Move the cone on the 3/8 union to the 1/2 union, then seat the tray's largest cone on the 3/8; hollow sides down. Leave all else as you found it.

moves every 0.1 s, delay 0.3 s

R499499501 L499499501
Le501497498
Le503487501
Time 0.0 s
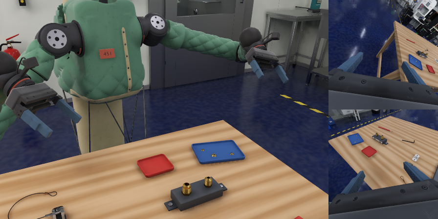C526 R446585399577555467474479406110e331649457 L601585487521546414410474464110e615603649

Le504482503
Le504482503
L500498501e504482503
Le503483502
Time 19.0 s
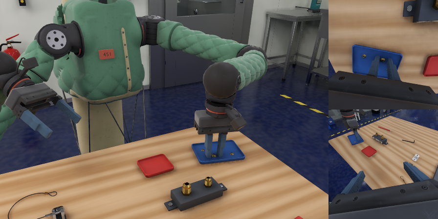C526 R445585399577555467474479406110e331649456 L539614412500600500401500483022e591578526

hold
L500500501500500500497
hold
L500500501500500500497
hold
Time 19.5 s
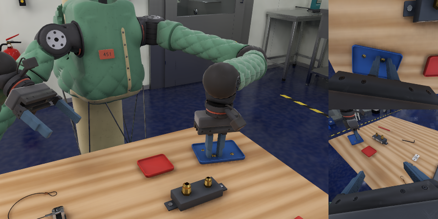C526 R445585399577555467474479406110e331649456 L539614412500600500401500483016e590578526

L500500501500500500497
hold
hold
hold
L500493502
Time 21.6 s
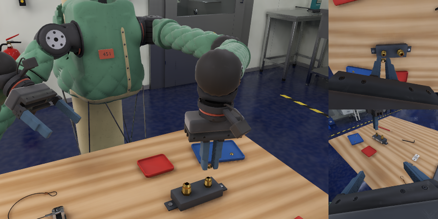C526 R445585399577555467474479406110e331648456 L529598377500600501401500483013e559563499

L499499502
hold
R500498501
hold
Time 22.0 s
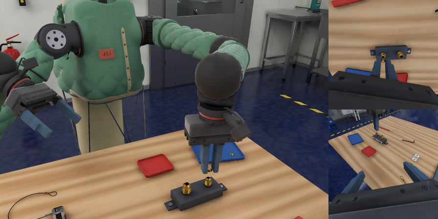C526 R445585399577555467474479406110e331648456 L529599377500600500401500483013e558563499

R500498502 L500498502
hold
hold
L500502501
L501505500
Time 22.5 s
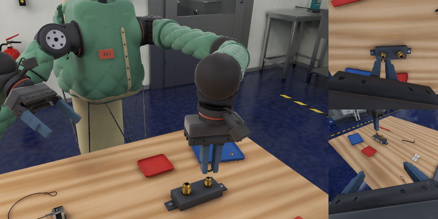C526 R445585399577555467474479406110e331648456 L529599377500600500401500483013e558563499

L501507500
L500506501
L500505501
L500503501
L500501502
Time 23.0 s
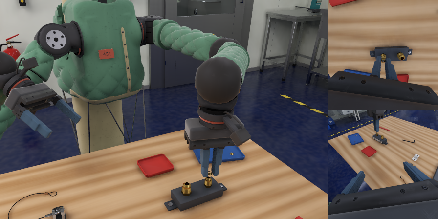C526 R445585399577555467474479406110e331648456 L529602376500600500401500483013e558565499

hold
hold
hold
L500500501
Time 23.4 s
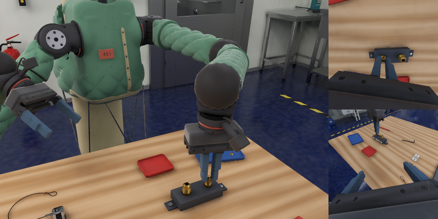C526 R445585399577555467474479406110e331648456 L529604376500600500401500483013e558566499

L500501501
hold
L500499502
hold
hold
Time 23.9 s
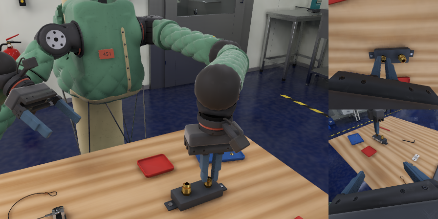C526 R445585399577555467474479406110e331648456 L529604376500600500401500483013e558566499

L500498501500500500504
hold
L500499502499500500508
hold
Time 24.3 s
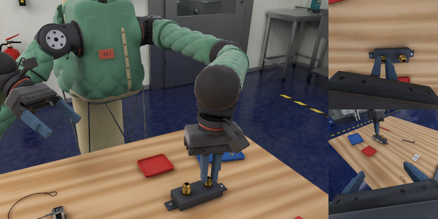C526 R445585399577555467474479406110e331648456 L529605376500600500401500483013e558566499

L501498502
hold
hold
hold
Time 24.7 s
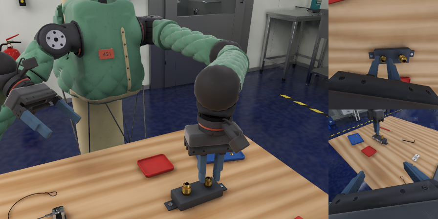C526 R445585399577555467474479406110e331648456 L530605376500600500401500483023e559566499

L500492501
L500484502
L499480504
L499481507499500500507
L500486507495500500500
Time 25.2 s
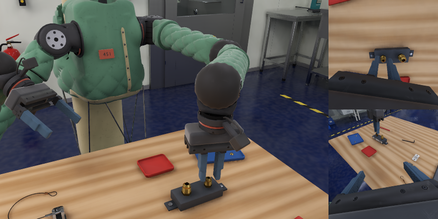C526 R445585399577555467474479406110e331648456 L530603376500600500401500483023e559566499

L500492505491500499511
L500493507488500498500e519505513
L498491510485500497510e525505518
L499490513483500497500e528507520
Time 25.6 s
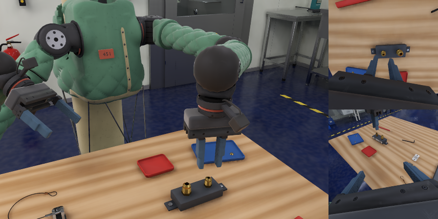C526 R445585399577555467474479406110e331648456 L529596378501600494401500483039e562563501

L498490513483500498510e525509519
L498490513484500498500e523508519
L498491513484500498510
L498489513484501497500
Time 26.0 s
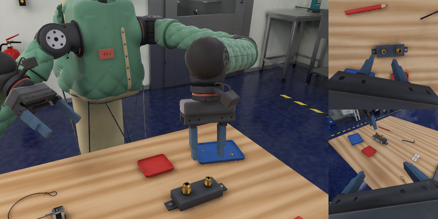C526 R445584399577555467474479406110e331648457 L529593382505596471401500483058e575565510

L498489514484501497508
L497490513485500498500
L498492511488500499503
L499494507491500499500
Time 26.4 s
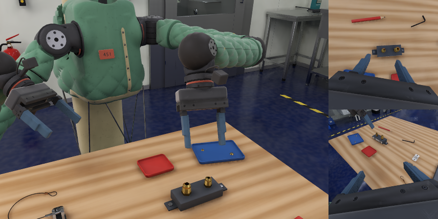C526 R445585399577555467474479406110e331649456 L528589387509585449401500484077e586567521

L500495505494500499500
hold
L500498502
hold
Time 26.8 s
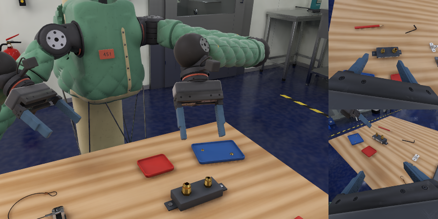C526 R445585399577555467474479406110e331649456 L527587391511575435401500484080e592570528

hold
L501502498499500500492
L502506493499500500477
L503511487
L503514483500500500483
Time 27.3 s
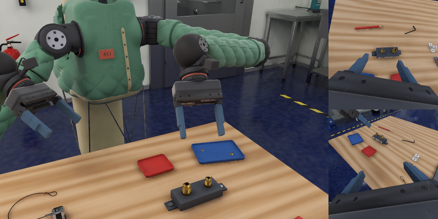C526 R445585399577555467474479406110e331649456 L527586391511574434401500484080e593570529

L504516482499500500500
L504516482499500500489
L503513484499500499500
L502510487
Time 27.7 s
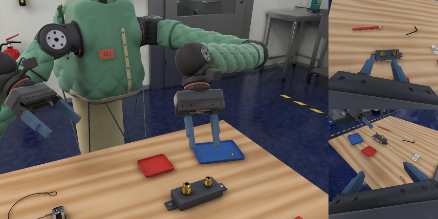C526 R445585399577555467474479406110e331649456 L528592385511574434401500484040e590574525

L501508492499500500500
L502506496
L502505497
L501505498500500500497
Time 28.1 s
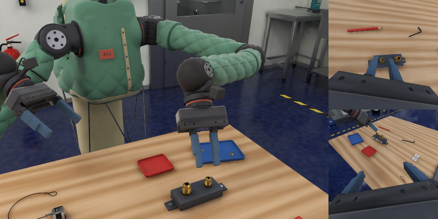C526 R445585399577555467474479406110e331649456 L529598378511573433401500484029e587576522

L500506498
L500505499
L500502500
hold
